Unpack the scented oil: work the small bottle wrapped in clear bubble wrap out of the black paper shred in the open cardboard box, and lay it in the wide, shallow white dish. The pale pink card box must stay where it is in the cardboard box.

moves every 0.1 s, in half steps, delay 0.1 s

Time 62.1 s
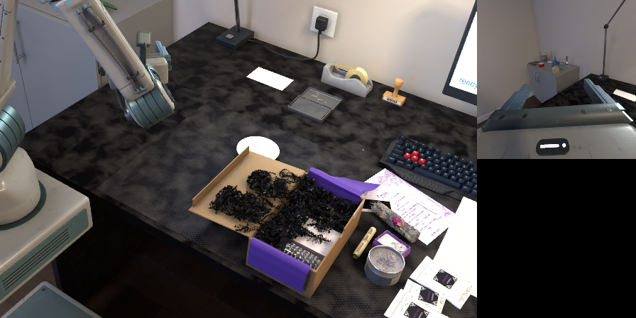C540 R452644508468507595595500532110e421567447

hold
R508502497498504501500
R521508492496512505496
R537514484494522509500
R550518478490528511497
R555520475489532512500
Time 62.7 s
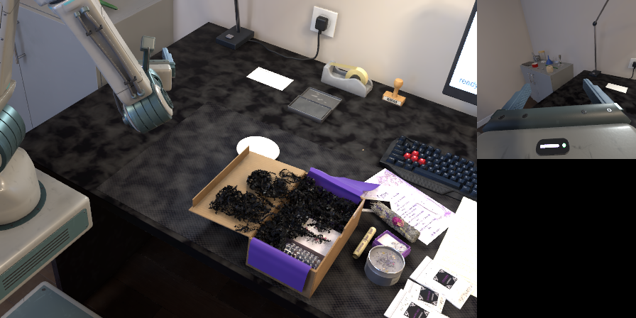C540 R458646506479509597598506521103e421568446

R557522474487534513497
R558522473487534513500
R560522472489534512497
R560522472489536512500
R557522471488536515500
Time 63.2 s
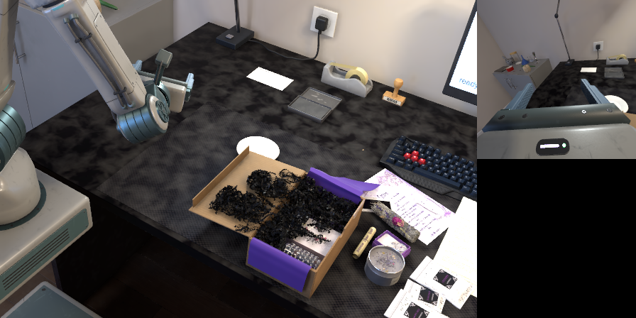C540 R474652498508519598598518489097e421567445

R555522470488534515500
R555524468489534512495
R555524468489534512500
R553522464487534513497
R552522462487534513500
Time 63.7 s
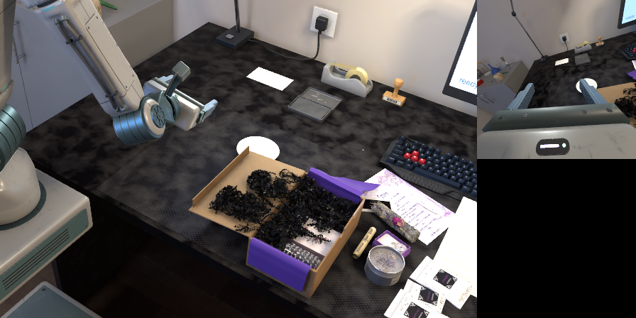C540 R489658490534532588586527457089e419567444

R551522461489534512497
R549522462489534512500
R547522458487536513497
R544522458487536513500
R543522456487534513500
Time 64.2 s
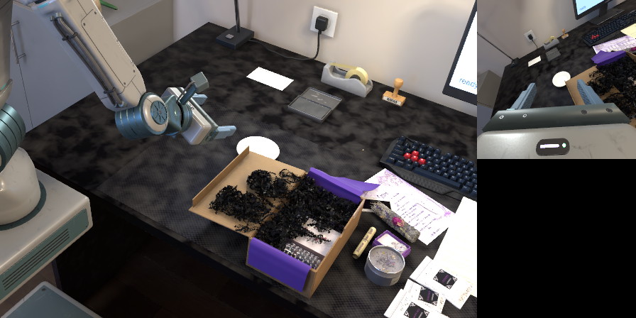C540 R502664479555546569564529429083e417567445

R542522454488534515500
R541522453490534514495
R540522451489534512500
R537522450487534513497
R537520450487534513500
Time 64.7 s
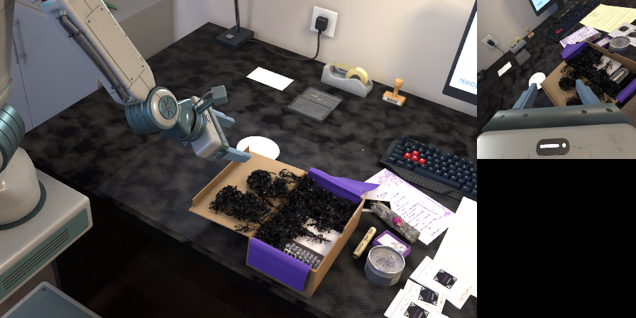C540 R513670467566560544535527410075e418567446

R536520449487534513497
R536522449489534512500
R535522450489534512497
R535522450487534513500
R534522453487536513500
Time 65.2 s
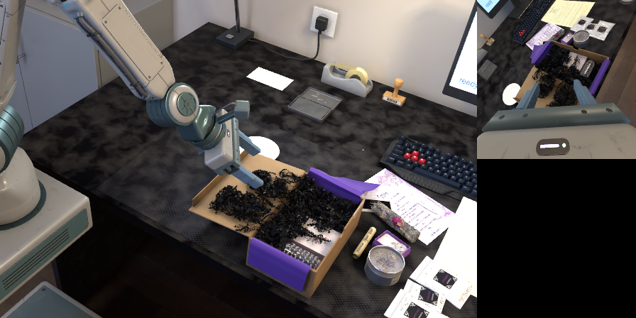C540 R523676453568572516503519402069e424568447

R534524453487534513500
R532524454487534513495
R537526450489534512500
R543530449489534512497
R547536444489534512500
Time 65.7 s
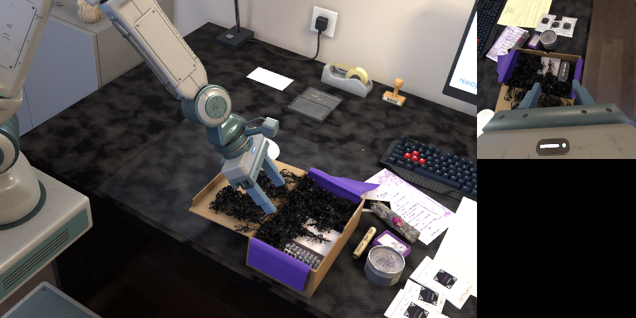C540 R532683441559580487470506405061e435573456

R545540448487532513500e572542516
R537534458490528511500
R528524466493522507500
R517514482495512503500
hold
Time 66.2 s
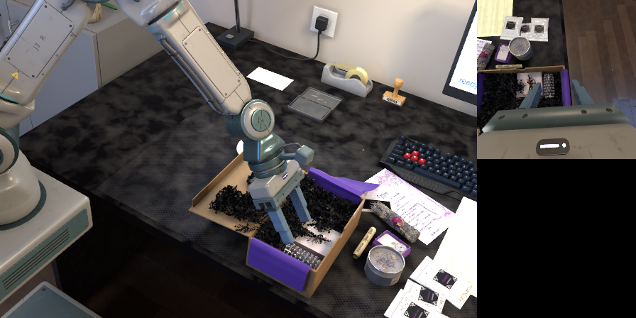C540 R542692429545583467447494415061e452583460

hold
R500498500500500500500
R500500500
R500504500500500500477
R505520504
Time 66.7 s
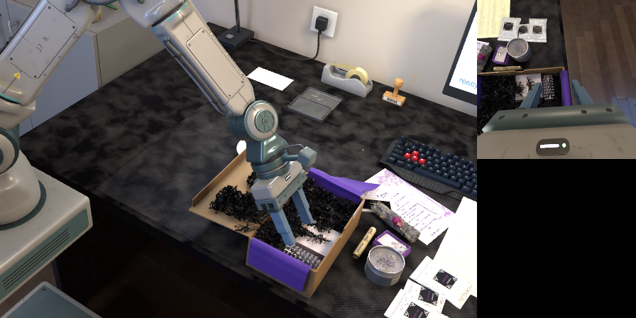C540 R543692429545583466446494416061e453584460

R513538509
R515552509
R511554507
R506552506
R502546503
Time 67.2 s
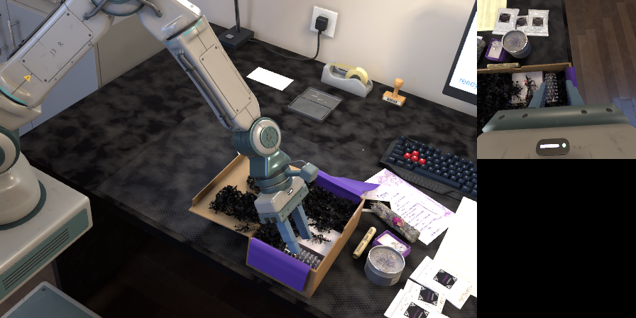C540 R546703431544583466446494416038e460590465

R500534500
R499526498
R499522498
R499522498
R500522500
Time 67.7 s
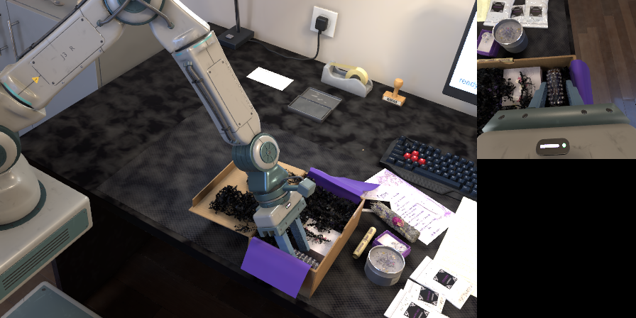C540 R546712431545583466446494416038e465597470

R500520500
hold
hold
hold
R500502500
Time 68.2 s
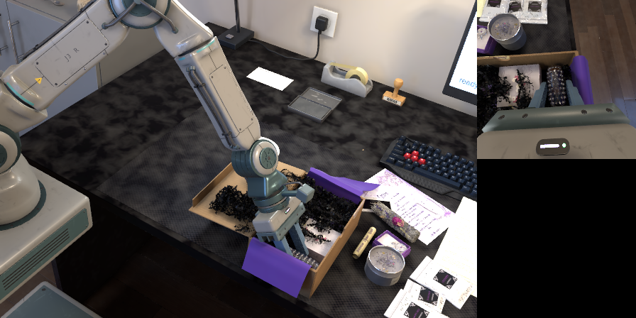C540 R546715431545583466446494416038e467599472

hold
R500500500500500500495
hold
hold
R500500500500500500495
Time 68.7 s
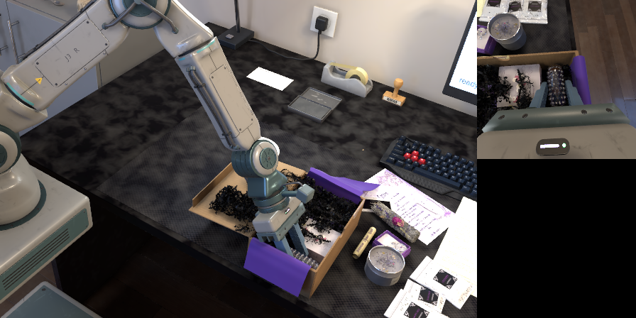C540 R546715431545583466446494416036e467599472

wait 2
R500498500500500500505
R500484500
R500464500
R498450501
R498444504
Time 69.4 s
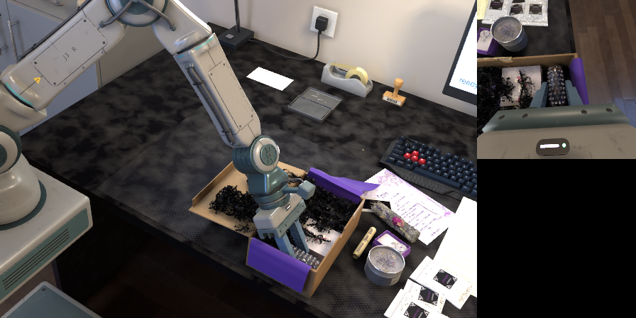C540 R546711431545583466446494416035e465597470

R497432507
R495422508
R494428506
R496446505
R498470504
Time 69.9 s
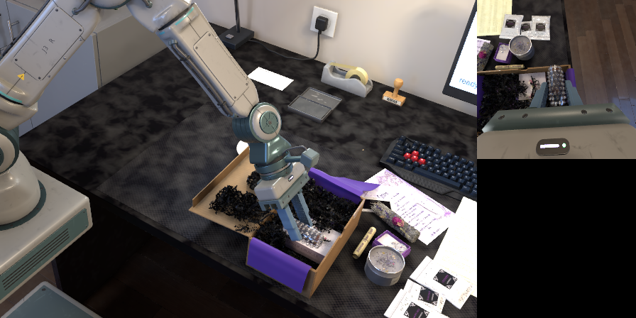C540 R545694432545583466447494416035e455585462

hold
R500500500
hold
R499500503
R496498519500496500500
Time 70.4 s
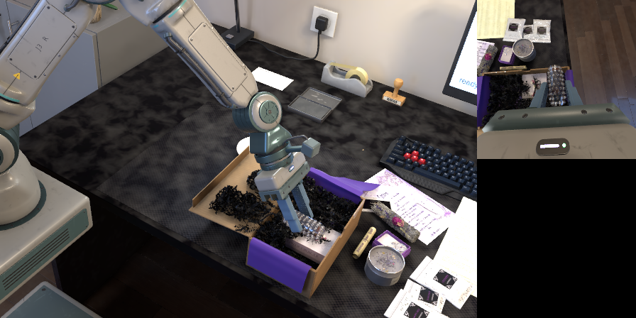C540 R544690432545583466446494416035e453583460

R493498542500492500500
R489498569501488497500
R484498588501484497500
R480498600501482497500e471492544
R481498604502482499500e471494544
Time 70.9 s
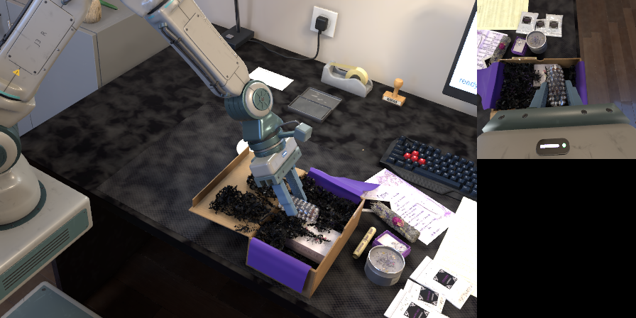C540 R542689446548582470454495411035e449582466

R482500603502482499500
R481500602503482498500
R481498602502480496500
R480496603501480497500
R481498604502482499500
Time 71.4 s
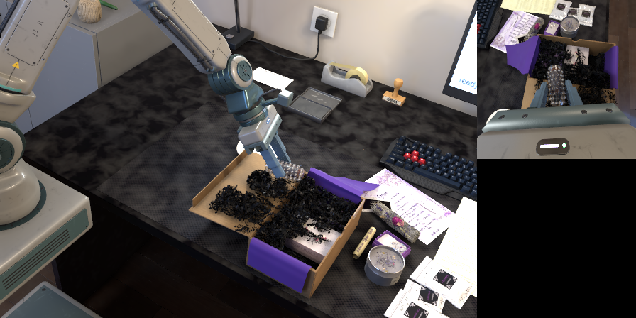C540 R537689474554582480470497405035e442581477

R482498603503482498500
R481498602502482496500
R480498603501480497500
R481498604501480497500
R481502602502482499500
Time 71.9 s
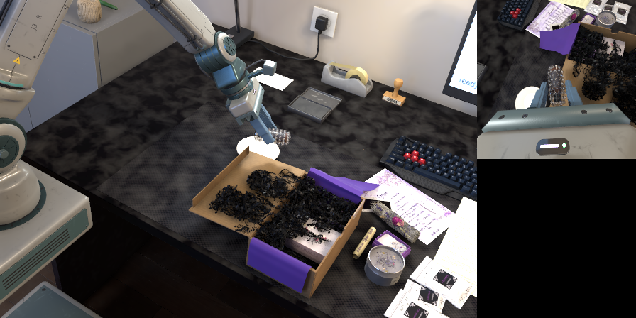C540 R531689501559580491487499401035e436582485

R482514594503484498500
R485530581502486496500
R490556551501490497500
R496576519
R500572500
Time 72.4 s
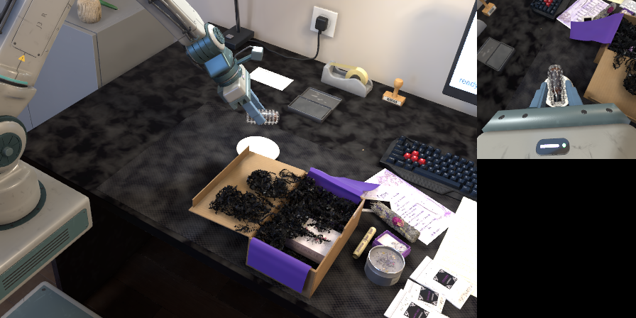C540 R527695524561579500500500400035e435587497

R500552500
R500526500
hold
hold
hold
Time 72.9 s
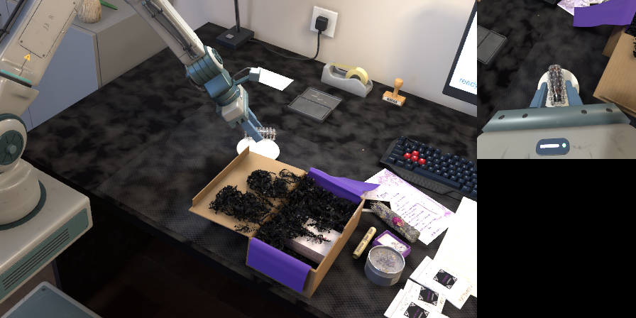C540 R527707524561579500501500400035e434596507

R499516498
R501530497
R502536499
R500532500
R501524497
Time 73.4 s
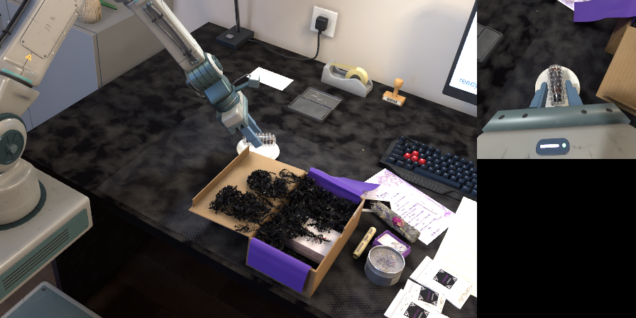C540 R527712524561579501501500400035e434600512

R499518498
R500514500
R500514500
R500508500
hold
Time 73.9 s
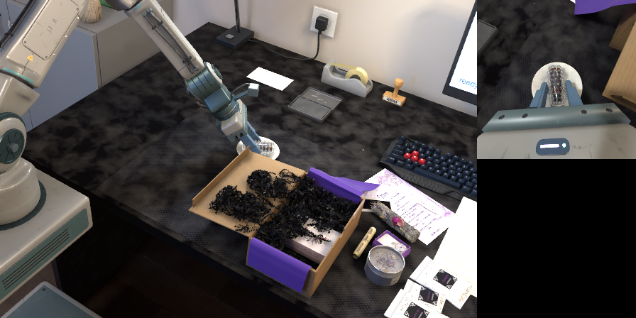C540 R527718523561579500500500400035e433606517

hold
R500502500500500500517
hold
hold
hold
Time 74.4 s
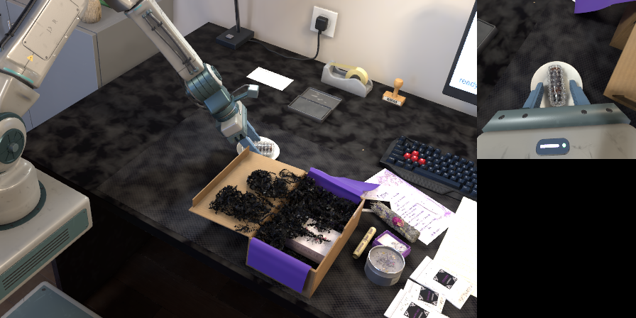C540 R527718523561579500500500400052e433606517

R500496500
R496482500
R490464499
R487450499
R485442498500500500525
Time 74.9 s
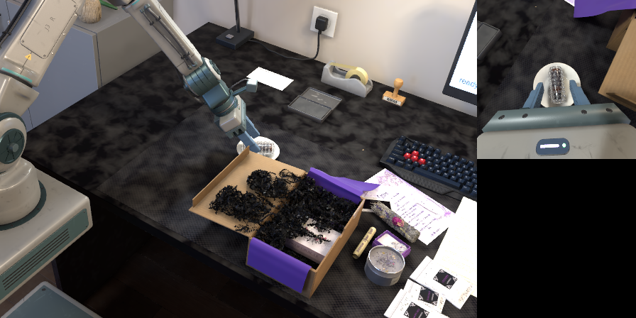C540 R526713523561579501501500400052e432603515

R478434499
R474426500500500500530e481436436
R469426500e478440436
R471432499498500501510e479448440
R478446499e483462454
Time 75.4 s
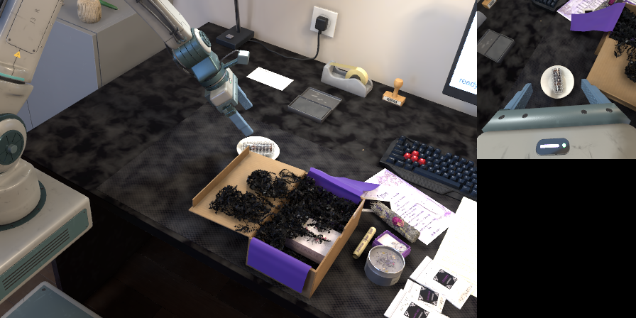C540 R519694523561579501501500400109e428587500

R486464500501500502500e488476470
R493484500e493488485
R497496499e498496494
hold
hold
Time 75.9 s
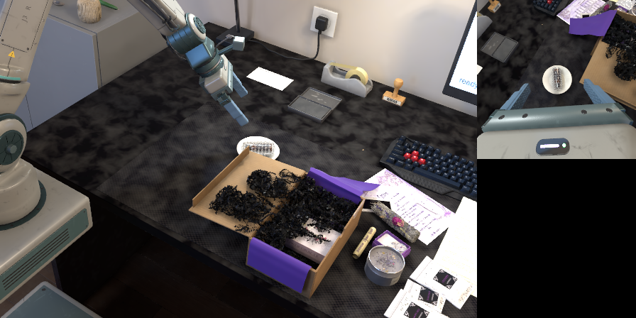C540 R516688523561580501501500400109e425581492

hold
hold
hold
hold
hold
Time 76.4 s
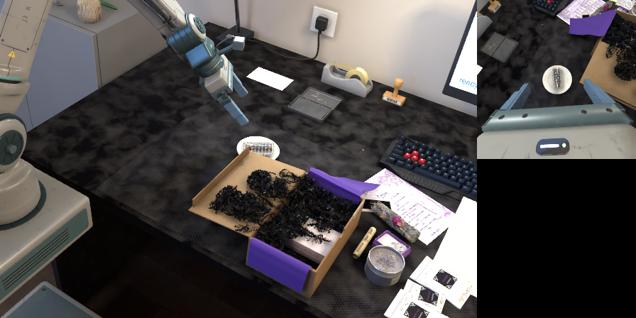C540 R516688523561580501501500400109e425581492

hold
hold
hold
hold
hold
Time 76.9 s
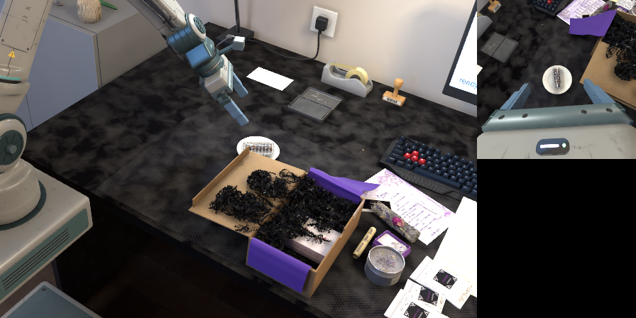C540 R516688523561580501501500400109e425581492

done
